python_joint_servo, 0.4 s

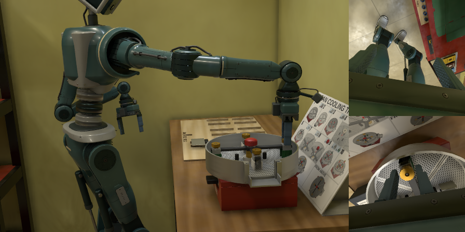R joints 63 81 -69 50 -89 84 6, 352 -704 175, -1 1 -100, -62 -79 0, 33. L joints -22 14 -12 135 22 -105 50, 227 156 37, 0 -24 -97, 44 -87 22, 110. Torso joints 485. Base. Camera -527 -1516 549, 50 83 -24, 85 -52 -5
right.servo_j([1.104, 1.418, -1.201, 0.874, -1.559, 1.474, 0.107])
right.gripper.move(0.033)
left.servo_j([-0.386, 0.246, -0.214, 2.362, 0.385, -1.833, 0.871])
left.gripper.move(0.110)
torso.move(0.485)
base.move(0.000, 0.000, 0.000)

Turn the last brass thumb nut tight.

right.servo_j([1.188, 1.422, -1.306, 0.876, -1.537, 1.468, -0.808])
left.servo_j([-0.384, 0.246, -0.213, 2.365, 0.386, -1.838, 0.873])
torso.move(0.484)
